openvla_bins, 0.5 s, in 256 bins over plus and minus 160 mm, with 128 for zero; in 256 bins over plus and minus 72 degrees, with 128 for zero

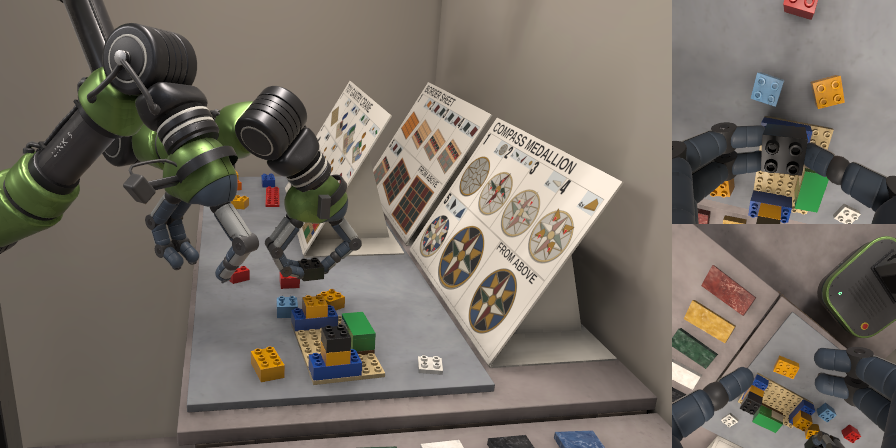R -148 55 743, -3 94 34, -79 -23 57, 47, tips 0 -33 129, 12 31 130, -12 32 131. L -37 74 977, -9 94 34, 94 -3 33, 25, tips 0 21 128, 12 -21 130, -12 -21 130. Base. Camera 495, 3 -94 -34

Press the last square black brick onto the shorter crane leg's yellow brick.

128 128 128 128 128 128 96 128 128 128 128 128 128 128 128 128 129 138 123 128 131 129 21 128 129 129 128 128 128 128 128 128 128 128 128
